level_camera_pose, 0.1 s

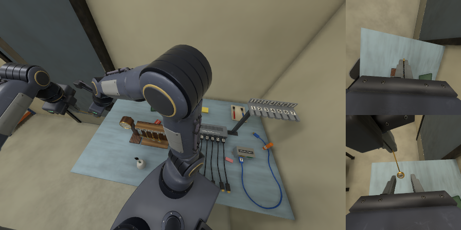R -358 433 350, -60 79 17, 17 -8 98, 40. L -446 409 339, -16 95 26, 9 -24 97, 2. Base. Head -53 53. Camera 741, 0 80 60, 100 0 0
R410608338440579517517492598040 L388602335484595526509476597002 B500500500 E500500

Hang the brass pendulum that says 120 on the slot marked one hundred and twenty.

R414603337438578505505498600040 L392606328482593533522471593000
